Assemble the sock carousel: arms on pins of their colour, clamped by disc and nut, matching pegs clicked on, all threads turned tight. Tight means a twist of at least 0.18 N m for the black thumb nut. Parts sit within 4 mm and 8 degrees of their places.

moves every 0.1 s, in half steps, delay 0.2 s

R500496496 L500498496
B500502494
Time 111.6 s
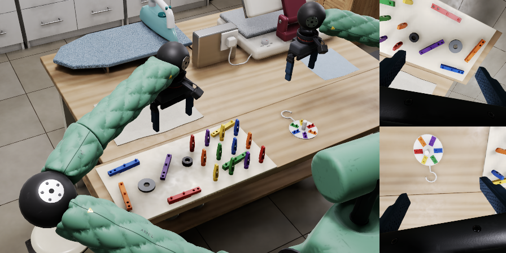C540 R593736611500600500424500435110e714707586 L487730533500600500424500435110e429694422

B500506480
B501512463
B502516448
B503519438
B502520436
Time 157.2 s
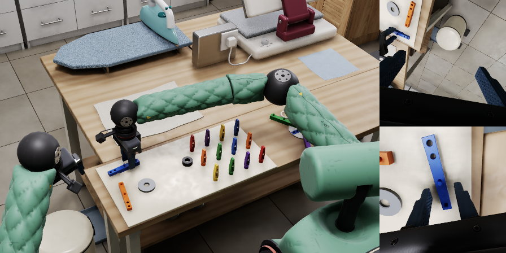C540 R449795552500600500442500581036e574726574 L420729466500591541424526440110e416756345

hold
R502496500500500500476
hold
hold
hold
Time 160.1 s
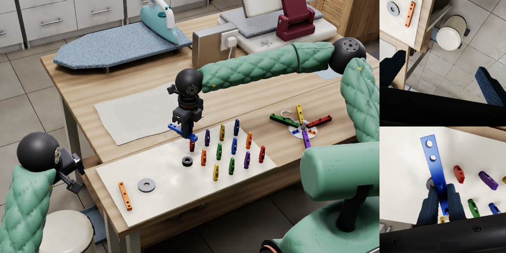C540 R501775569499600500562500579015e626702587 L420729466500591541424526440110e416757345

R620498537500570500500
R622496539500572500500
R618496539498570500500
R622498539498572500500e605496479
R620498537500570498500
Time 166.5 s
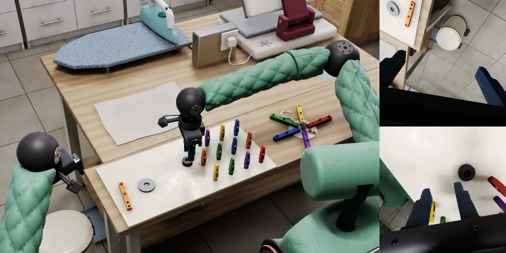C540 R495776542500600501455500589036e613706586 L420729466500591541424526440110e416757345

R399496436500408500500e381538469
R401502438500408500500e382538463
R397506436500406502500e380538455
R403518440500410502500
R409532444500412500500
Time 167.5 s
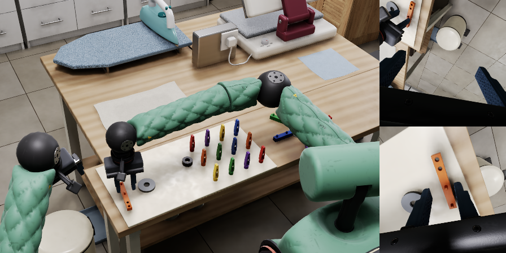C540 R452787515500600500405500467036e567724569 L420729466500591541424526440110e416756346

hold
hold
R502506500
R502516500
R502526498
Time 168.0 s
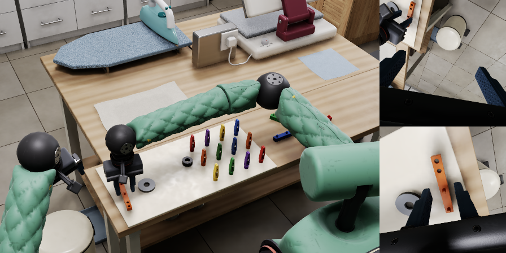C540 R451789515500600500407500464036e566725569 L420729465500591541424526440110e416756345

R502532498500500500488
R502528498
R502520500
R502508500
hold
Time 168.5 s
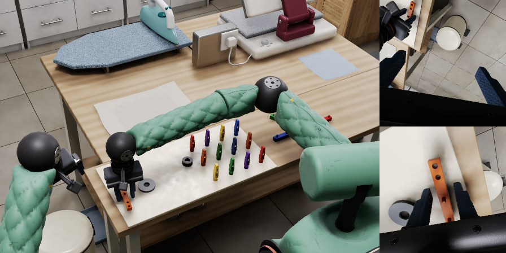C540 R451797515500600500407500464024e565730569 L420729466500591541424526440110e416756345

hold
R504496500500500502476
hold
hold
hold
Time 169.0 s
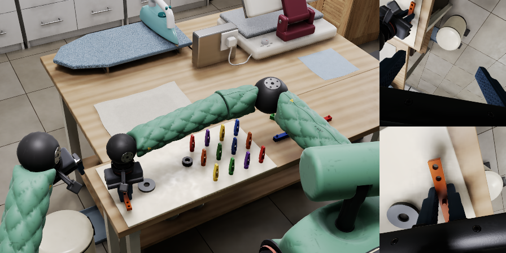C540 R451797515500600500407500464015e566730570 L420729466500591541424526440110e416756345

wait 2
R502472498500506500500
R508444502500512500500
R528418511500524500500
R553408522500534500500
R580418539500540500500e565450529
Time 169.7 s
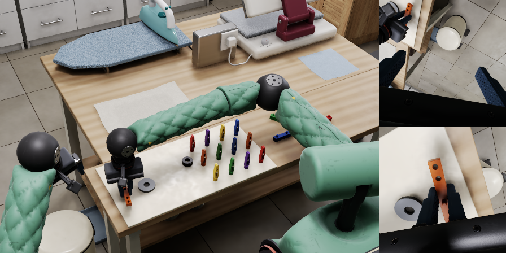C540 R453788516500600500404500472015e568725571 L420729466500591541424526440110e416756345

R600442548500544500500e588460540
R614468555500544500500e600476546
R618484555498544500500e608486545
R619494557498544498500
R619496557500544498500
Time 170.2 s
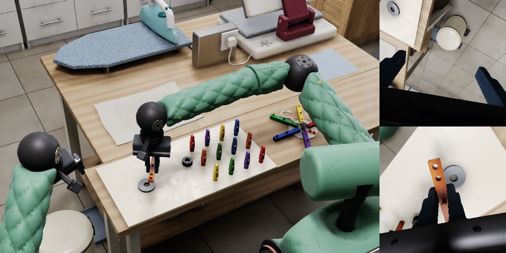C540 R478775529499600500401499510015e594714582 L421729466500591541424526440110e416756345

R621498557500544498500
R621498557500544500500
R621498557500544500500e621498521
R616498555500542498500e617496513
R618498555500542498500e618498507
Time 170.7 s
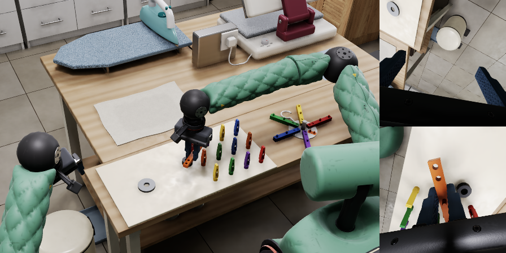C540 R509775544499600501412499548015e627712590 L421729466500591541424526440110e416757345

R621498557500544500500e626504503
R616498555500542500500e622506497
R619498557500544500500e624510491
R619498557500544500500e623512485
R614496555500542500500e619512479
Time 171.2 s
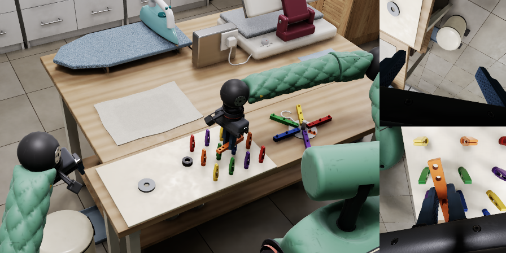C540 R536775558500600500435499576015e654712591 L420729466500591541424526440110e416757345

R614496555500542498500e617514473
R616498555500542498500e615522469
R618498555500542500500e614522461
R616498555500542500500e610520457
R619498557500544500500e608524451
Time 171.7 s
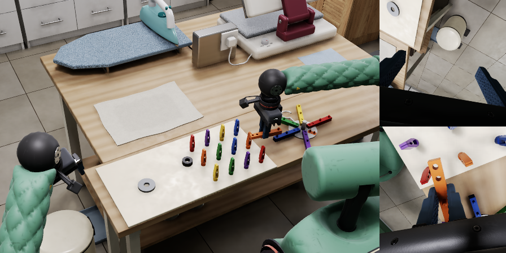C540 R566775574500600500469500595015e689716585 L420729466500591541424526440110e416757345

R616496555500544500500e600528450
R616498555500544498500e594530448
R617500557500544498500e590530446
R617510557500542500500e584536444
R612524553500542500500e574538447
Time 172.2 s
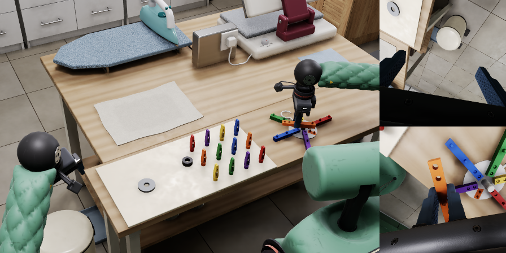C540 R596775589500600500508500600015e719722571 L420729466500591541424526440110e416757345

R602550548500544498500e562540453
R580568539502540498500
R551574524502530500500
R522562509502520500500
R506536500
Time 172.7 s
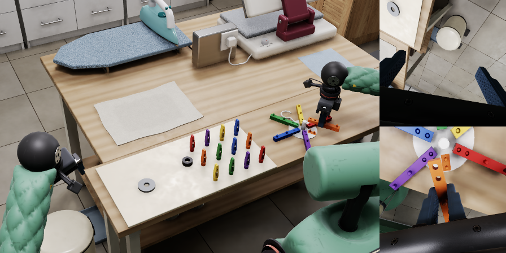C540 R622788602500600500546500589015e740734556 L420729466500591541424526440110e416757345

R500510498500502500500
hold
hold
hold
hold
hold
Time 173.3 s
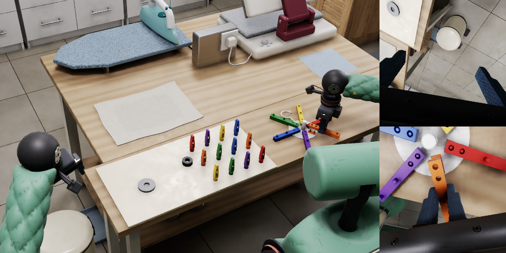C540 R622793602500600500549500587015e740736556 L420729466500591541424526440110e416757345

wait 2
R502502500
R500506500498500500500
R500510500
R502510500
R502510500
R502508498
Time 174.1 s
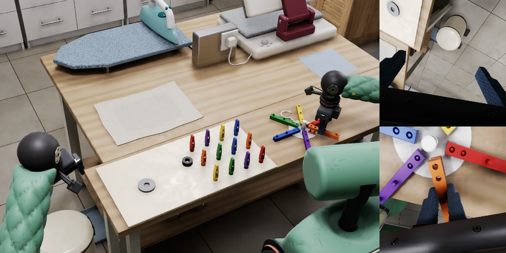C540 R622795602500600499549501587015e740736557 L420729466500591541424526440110e416757345

R502508498
R502508500
R502510500
R502510500
R502508498
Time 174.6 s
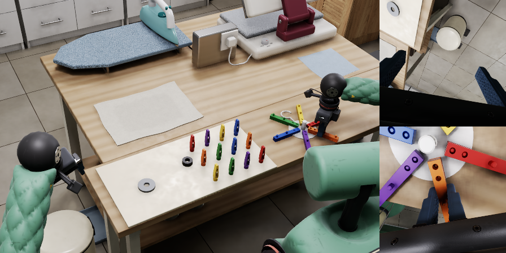C540 R622798602500600499549501587015e740737557 L420729466500591541424526440110e416757345

hold
hold
R502500500500500500511
hold
hold
hold
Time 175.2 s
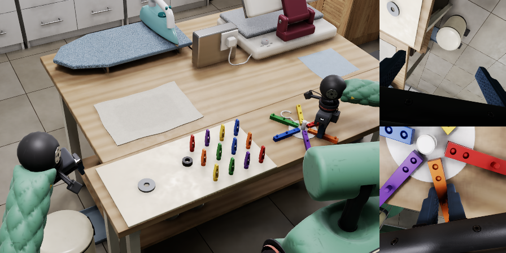C540 R622799602500600499549501587020e740737557 L420729466500591541424526440110e416757345

hold
R502478498
R500454498500498500540e492480504
R482426491500494500540
R459408480500488500531
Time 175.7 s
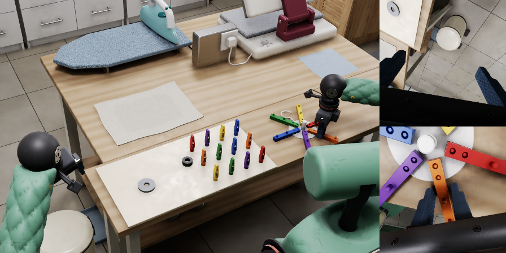C540 R622795602500600499549500587047e740736557 L421729466500591541424526440110e416757345

R429412467500486500500
R406438456500486500500e428454555
R388464449500486500500e411452564
R386480447500486500500e403458564
R384492445500486500500e395466565
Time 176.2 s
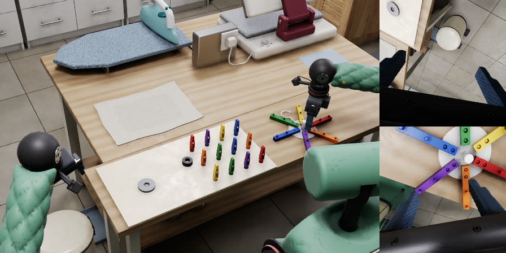C540 R605778595501600499540500592078e730728564 L420729466499591541424526440110e416757345

R382496445500486502500e387470563
R386498447500486502500e384474557
R386498447500486502500e382472551
R382498445500486502500e372472548
R382498447500488502500
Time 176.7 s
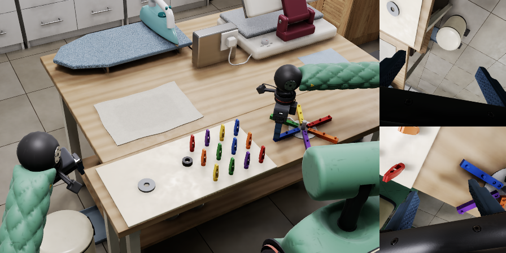C540 R571777579501600500526500596078e697716582 L420729466499591541424526440110e416757345

R386498447500486500500
R384498445500486502500e365488532
R384496447500486502500e367486524
R382496445500486502500e359486516
R384498447500486500500e360492510
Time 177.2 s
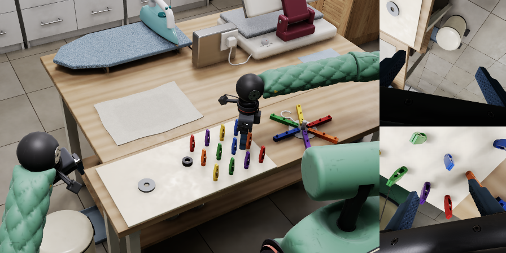C540 R543777566501600500516500599078e670712589 L420729466500591541424526440110e416757345

R386498447500486502500e364498504
R384498445500486502500e362500498
R386498447500486502500e361502490
R384498447500486502500e365504484
R382496447500486502500e365508478
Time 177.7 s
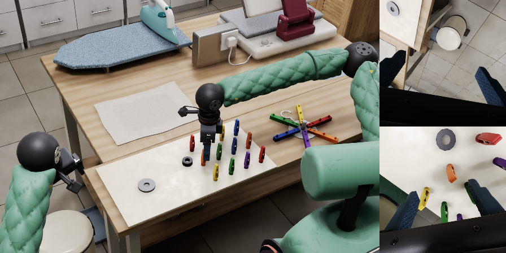C540 R509777550501600500502500600078e628708589 L420729466500591541424526440110e416757345

R384500447500486502500e369514474
R384506447500486502500e368516468
R390520449500486502500
R396534452500488502500
R424548465500490502500
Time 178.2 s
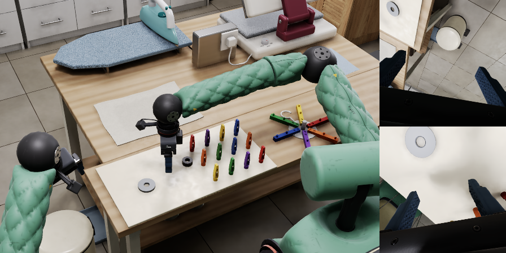C540 R481778538501600500490500599078e601709583 L420729466500591541424526440110e416756345

R457552480500490502500
R486536495
R500514498
hold
hold
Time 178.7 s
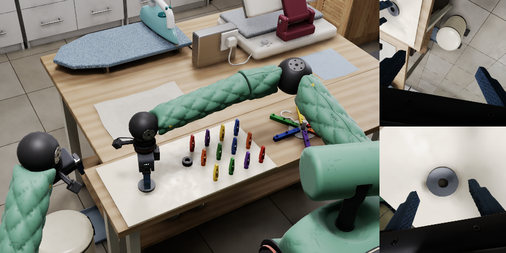C540 R466790531500600500482500598078e583717578 L420729466499591541424526440110e416756345

R502514500502496500500
R502530500502494500488
R502538500500496500500
R504532500
R504518498
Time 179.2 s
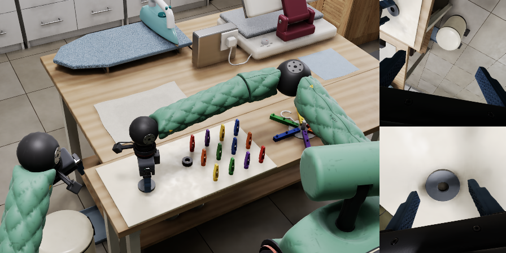C540 R466795531500600500480500598066e582720578 L420729466500591541424526440110e416756345

hold
R502498498
R502498500500500500460
R502498500500500500460
R502496500500500500460
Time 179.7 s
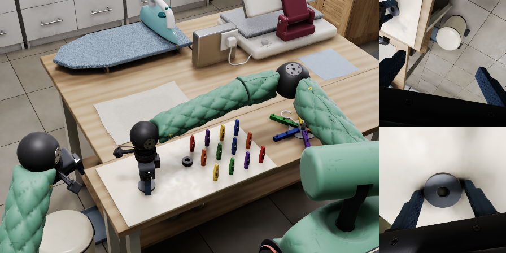C540 R466798531500600500480500598062e582721578 L420729466500591541424526440110e416756345

R502496498500500500490
R502496498500500500490
R502496498500500500490
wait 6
R504496500
hold
hold
hold
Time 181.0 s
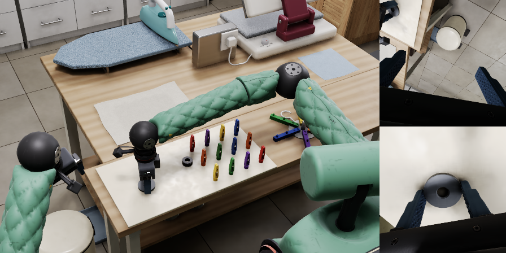C540 R466798531501600500480500598055e582721578 L420729466500591541424526440110e416756345

R504472500500502502500
R508442502500506502500
R531414513500510500500e526456501
R555404528500514500500
R584420544500518500500
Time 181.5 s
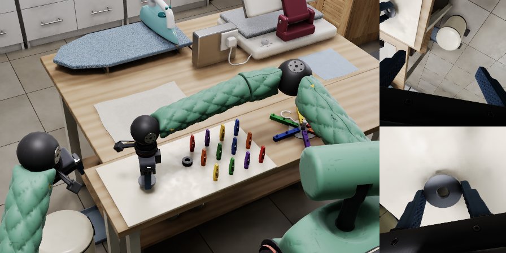C540 R469788532500600500484500599055e586715579 L420729466500591541424526440110e416756345

R604444556500518500500
R613472561500518498500
R617488563500518498500e611496529
R617496561500518498500e613500525
R621496563500520500500e619504521
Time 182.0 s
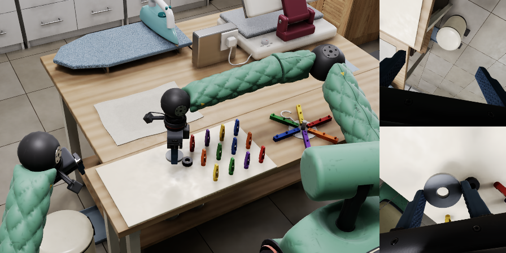C540 R494775547500600500499500600055e614708587 L421729466499591541424526440110e416756345

R619498563500518500500e617508515
R621498565500518500500e621512511
R619498563498518498500e618512505
R619498565500520498500e618512499
R617498563500518500500e616516493
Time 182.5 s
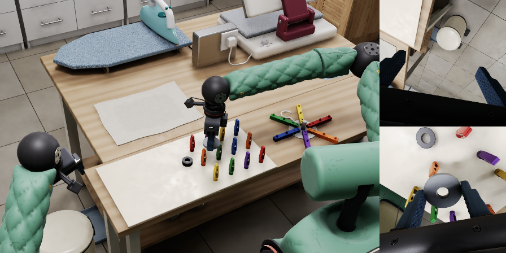C540 R525775564500600500517500599055e649709591 L420729466500591541424526440110e416757345

R619498563500518500500e618518487
R619498563500518498500e613522483
R619496565500518498500e611522477
R615496561500518500500e607520471
R619498563500520500500e605524467
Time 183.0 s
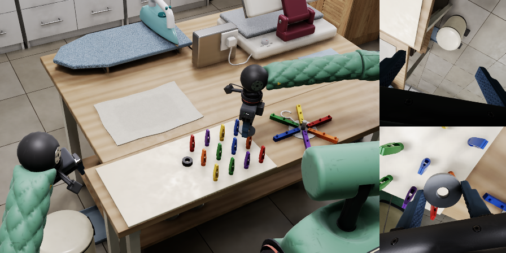C540 R555775581500600500533500595055e681713587 L421729466500591541424526440110e416757345

R617498563500518500500e601524464
R619498565502518498500
R619500563502518498500
R617504563500518500500e582530458
R613518561500518500500e576530459
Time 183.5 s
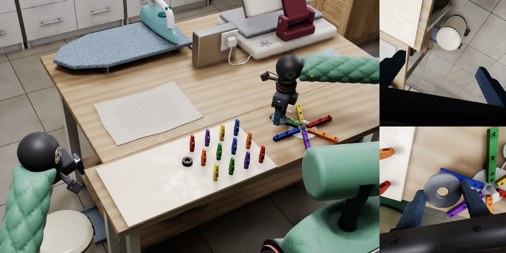C540 R586775599500600500548500588055e710720576 L420729466500591541424526440110e416757345

R604530556500518500500e562532463
R574544539500514498500
R537546518502508500500
R512530505
R504510500
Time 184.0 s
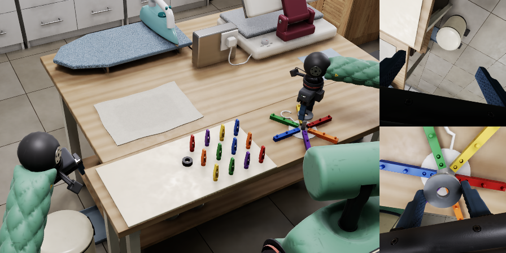C540 R607783611500600499559500581055e725726568 L421729465499591541424526440110e416757345

R500498498500500500500
hold
hold
hold
hold
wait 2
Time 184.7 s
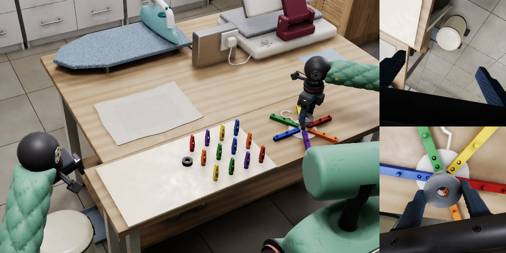C540 R607786611500600500560500580055e726728567 L420729466500591541424526440110e416757345

R500504498
R500512498
R502518500
R502520500
R502522500
R502522498
R502520498
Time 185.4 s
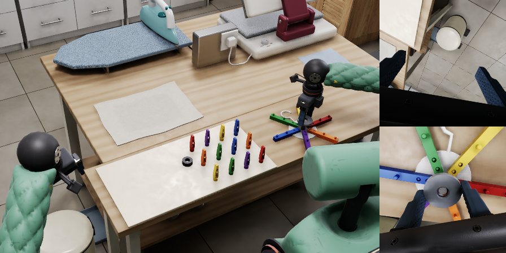C540 R607789611500600500560500580055e726729568 L420729466500591541424526440110e416757345

R502518500
R502516500
R502510500
hold
hold
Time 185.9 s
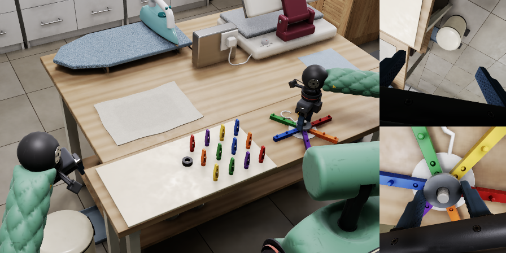C540 R607796611500600500560500580055e726732568 L420729466500591541424526440110e416757345

R502500498500500500512
hold
hold
hold
R502492500
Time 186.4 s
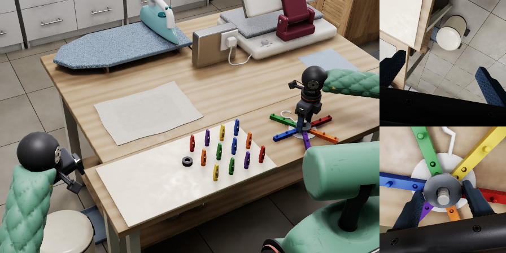C540 R607796611500600500560500580067e726732568 L420729466500591541424526440110e416757345

R502472500500492500500e494486502
R496446496500478500488e488478505
R471420485500454500500e475466513
R443412470500432500500
R416430458500422500500
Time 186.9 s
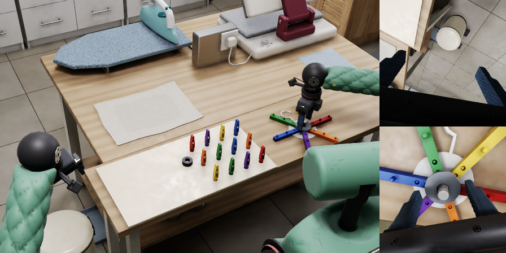C540 R606791611500600500554500584064e725729568 L420729466500591541424526440110e416757345

R396454450500420500500
R388478447500418500500e402472552
R381488443500416500500e394474553
R381494441500416500500e388482551
R381498441500416500500e384492549
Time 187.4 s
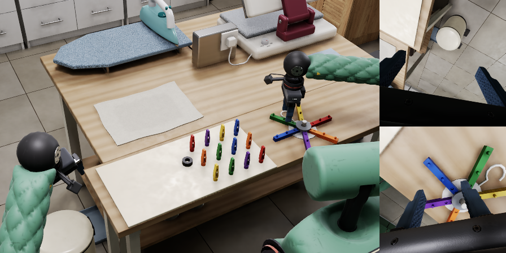C540 R581776599500600500481500598055e703719580 L420729466500591541424526440110e416757345

R381498443500416502500e380492543
R381498443498418502500
R386498445500418500500
R383498443500418500500e369504530
R383498443500416500500e365500522
